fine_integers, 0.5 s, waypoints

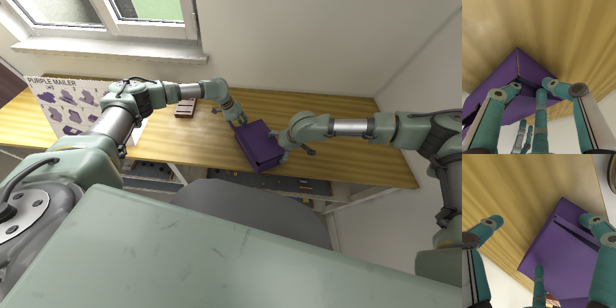R 528 -108 88, 36 4 -93, -55 82 -18, 122, tips 0 -67 147, 63 37 145, -58 34 147. L 601 104 84, 18 -39 -90, 89 46 -2, 16, tips 0 14 147, 8 -22 147, -11 -1 145. Base. Head 15 59. Camera 91 18 665, 49 13 -86, 26 -97 0
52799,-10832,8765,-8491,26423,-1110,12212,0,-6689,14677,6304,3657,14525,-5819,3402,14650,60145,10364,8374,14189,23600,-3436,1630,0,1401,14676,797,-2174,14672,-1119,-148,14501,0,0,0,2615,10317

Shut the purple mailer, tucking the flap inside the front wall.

57867,-11971,8755,-8438,26320,-1171,10396,0,-6698,14675,4634,2661,14782,-5791,3373,14657,56799,12295,8083,10348,25443,-2499,4659,0,1406,14675,1893,1658,14067,-2912,-5167,14827,-17,-5,0,2595,10319
